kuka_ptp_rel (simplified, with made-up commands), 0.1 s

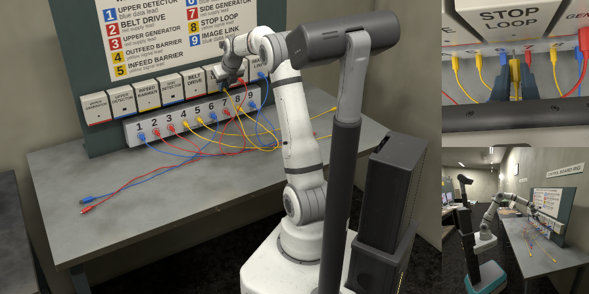R joints 36 24 89 8 38 -14, 605 -374 199, 45 -23 -86, -46 -89 0, 13. Torso joints 428. Base. Camera -336 871 936, 52 -66 -54, -81 -59 -6

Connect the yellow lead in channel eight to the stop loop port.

PTP_REL {A1 0.00, A2 0.20, A3 -0.37, A4 -0.02, A5 0.15, A6 0.03}
GRIP(0.0)
